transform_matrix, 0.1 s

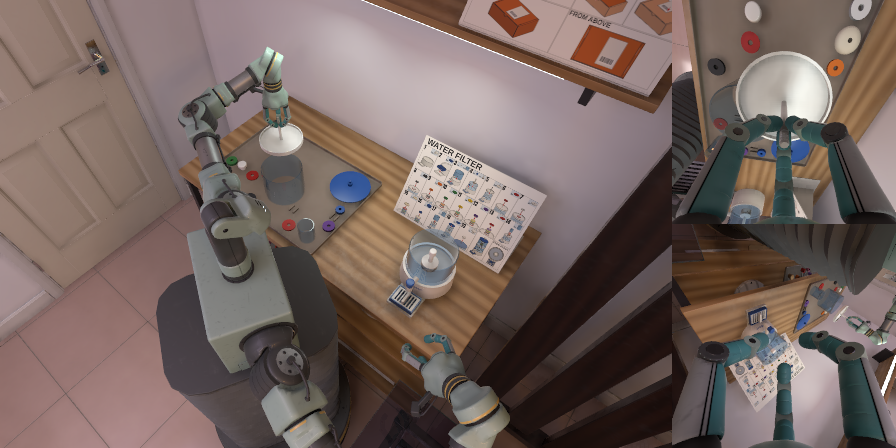R 354 -248 299, -1 76 -64, -1 64 76, 40, tips 0 -28 147, 24 14 147, -24 14 147. L 277 672 245, 0 1 -100, 30 95 1, 4, tips 0 10 146, 9 -5 146, -8 -5 146. Base. Camera 68 -513 1268, 19 56 -81, 94 -35 -2
right matrix: -1.000 -0.007 -0.011 0.354 -0.013 0.645 0.764 -0.248 0.002 0.765 -0.645 0.299; gripper: 0.040; thumb: 0.000 -0.028 0.147; index: 0.024 0.014 0.147; middle: -0.024 0.014 0.147
left matrix: -0.954 0.301 -0.002 0.277 0.301 0.954 0.008 0.672 0.004 0.007 -1.000 0.245; gripper: 0.004; thumb: 0.000 0.010 0.146; index: 0.009 -0.005 0.146; middle: -0.008 -0.005 0.146
base: 0.000 0.000 0.000

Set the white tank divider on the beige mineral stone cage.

right matrix: -1.000 -0.006 -0.011 0.354 -0.013 0.644 0.765 -0.248 0.002 0.765 -0.644 0.299; thumb: 0.000 -0.029 0.147; middle: -0.025 0.014 0.147
left matrix: -0.875 0.485 0.003 0.308 0.485 0.875 -0.004 0.609 -0.005 -0.002 -1.000 0.250; gripper: 0.003; thumb: 0.000 -0.004 0.138; index: -0.010 0.007 0.133; middle: 0.011 0.006 0.133
